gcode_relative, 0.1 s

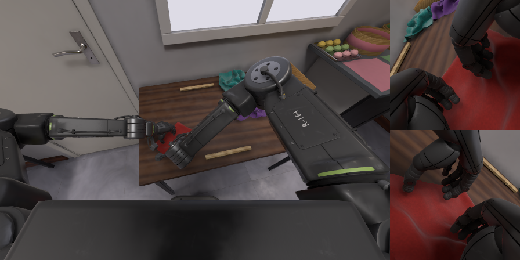R 367 61 792, 0 0 -100, 100 4 0, 50, tips 13 8 105, 18 71 105, 3 71 105, -10 71 102, -23 72 92. L 420 129 791, 0 0 -100, -73 69 0, 50, tips 13 -8 105, 17 -70 105, 4 -71 105, -10 -72 103, -22 -70 93. Base. Head 0 58. Camera 122 2 1336, 53 0 -85, 0 -100 0

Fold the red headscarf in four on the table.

T1 G91 G1 X-0.3 Y-0.1 Z-1.5 A0.0 B0.0 C0.0 S50.5
T2 G91 G1 X-0.4 Y-0.2 Z-1.6 A0.0 B0.0 C0.0 S50.5
